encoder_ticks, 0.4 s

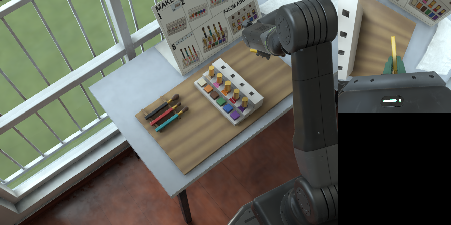R joints 10 47 87 -14 31 -37, 607 -193 113, 23 -17 -96, 58 -77 27, 11. Torso joints 419. Base. Camera -56 379 1251, 46 -12 -88, -42 -90 -10
2167,2588,3041,1890,2400,1627,11,419,0,0,2048

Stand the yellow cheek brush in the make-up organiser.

2039,2570,3130,1541,2518,1781,0,419,0,0,2048
